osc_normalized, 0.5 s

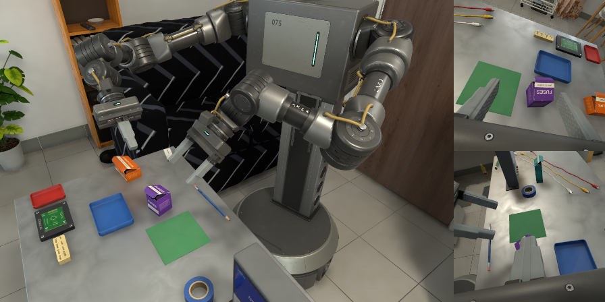R 668 -138 190, 25 78 -58, 96 -29 3, 0. L 622 -12 144, 74 -28 -61, -28 -96 9, 82. Base. Camera 1022 450 624, -64 -51 -58, -63 78 0

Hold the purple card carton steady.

[0.280, 0.248, -0.252, -0.085, 0.051, 0.252, 1.00, -0.029, -0.271, -0.226, 0.114, 0.032, 0.238, -0.49, 0.000, 0.000, 0.000]
